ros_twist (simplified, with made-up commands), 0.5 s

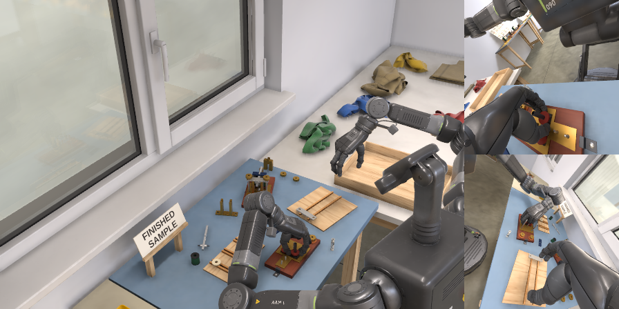R 448 -267 190, 0 0 -100, 26 96 0, 69, tips 15 5 125, 24 88 125, 6 89 125, -10 40 66, -22 39 59. L 409 34 39, -2 -2 -100, 59 81 -3, 22, tips 13 -28 124, 24 -64 125, 7 -65 126, -10 -43 56, -22 -42 51. Base. Camera -361 931 1167, 64 -54 -54, -67 -75 -4

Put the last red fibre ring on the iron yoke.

right_twist: {linear: {x: 0.000, y: 0.000, z: 0.000}, angular: {x: 0.00, y: 0.00, z: 0.00}}
right_gripper: {position: 0.069}
right_thumb: {thumb_x: 0.000, thumb_y: 0.000, thumb_z: 0.000}
right_index: {index_x: 0.000, index_y: 0.000, index_z: 0.000}
right_middle: {middle_x: 0.000, middle_y: 0.000, middle_z: 0.000}
right_ring: {ring_x: 0.000, ring_y: 0.000, ring_z: 0.000}
right_little: {little_x: 0.000, little_y: 0.000, little_z: 0.000}
left_twist: {linear: {x: 0.000, y: 0.000, z: 0.000}, angular: {x: 0.00, y: 0.00, z: 0.00}}
left_gripper: {position: 0.038}
left_thumb: {thumb_x: 0.002, thumb_y: 0.019, thumb_z: 0.001}
left_index: {index_x: 0.000, index_y: -0.014, index_z: 0.000}
left_middle: {middle_x: 0.000, middle_y: -0.014, middle_z: 0.000}
left_ring: {ring_x: 0.001, ring_y: 0.005, ring_z: 0.005}
left_little: {little_x: 0.000, little_y: 0.000, little_z: 0.000}
cmd_vel: {linear: {x: 0.000, y: 0.000}, angular: {z: 0.000}}
